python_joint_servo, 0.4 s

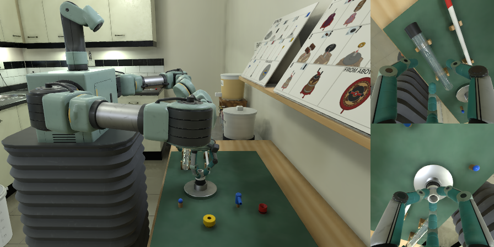R joints 88 21 -93 112 -129 107 57, 428 -46 933, 3 -2 -100, -100 0 -3, 19, tips 0 -15 145, 17 9 146, -16 11 146. L joints 91 45 -94 132 -125 105 54, 368 179 948, 0 0 -100, 100 1 0, 66, tips 0 41 147, 36 -21 147, -36 -20 147. Torso joints 375. Base. Camera 407 -809 1324, -4 96 -27, 100 3 -2
right.servo_j([1.538, 0.367, -1.624, 1.954, -2.250, 1.870, 0.993])
right.gripper.move(0.019)
right.move_thumb(0.000, -0.015, 0.145)
right.move_index(0.017, 0.009, 0.146)
right.move_middle(-0.016, 0.011, 0.146)
left.servo_j([1.588, 0.784, -1.646, 2.309, -2.189, 1.838, 0.951])
left.gripper.move(0.066)
left.move_thumb(0.000, 0.041, 0.147)
left.move_index(0.036, -0.021, 0.147)
left.move_middle(-0.036, -0.020, 0.147)
torso.move(0.375)
base.move(0.000, 0.000, 0.000)

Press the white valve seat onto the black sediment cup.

right.servo_j([1.540, 0.368, -1.623, 1.959, -2.251, 1.871, 0.996])
right.gripper.move(0.021)
right.move_thumb(0.000, -0.016, 0.145)
right.move_index(0.019, 0.009, 0.146)
right.move_middle(-0.017, 0.011, 0.146)
left.servo_j([1.588, 0.784, -1.646, 2.307, -2.189, 1.837, 0.950])
